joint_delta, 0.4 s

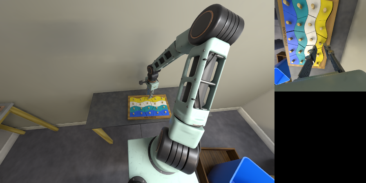R joints 29 39 30 116 -35 34 -83, 464 -25 90, 0 1 -100, 94 33 0, 30. Torso joints 397. Base. Camera -5 127 741, 62 -6 -78, -10 -99 0

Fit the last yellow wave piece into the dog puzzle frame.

R553424567493569582445530 B500500500
